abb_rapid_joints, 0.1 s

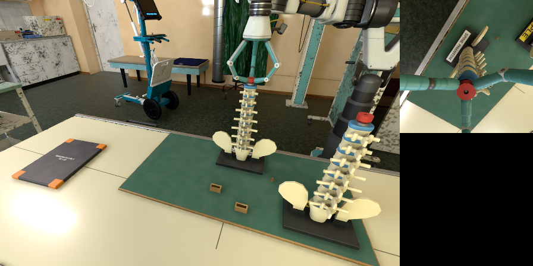R joints 107 60 -102 52 -85 95 166, 602 -545 1047, 0 0 -100, 100 10 0, 20, tips 0 -17 167, 14 8 167, -15 8 167. Torso joints 368. Base. Camera 1246 -485 1253, -80 -30 -52, -34 94 -1
MoveAbsJ [106.8,59.8,-102.4,51.9,-84.8,94.9,166.0], vmax, fine, tool0;
g_MoveTo 20.3;
Set_thumb [0.0,-16.5,166.7];
Set_index [14.3,8.1,166.6];
Set_middle [-14.5,8.1,166.9];
Set_torso [368.1];
Set_base [0.0,0.0,0.0];

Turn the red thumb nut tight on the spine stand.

MoveAbsJ [106.7,59.8,-102.2,51.8,-84.9,95.1,158.9], vmax, fine, tool0;
g_MoveTo 18.6;
Set_thumb [0.0,-17.5,166.7];
Set_index [15.3,8.1,166.6];
Set_middle [-14.5,9.2,166.9];
Set_base [0.1,0.1,0.0];
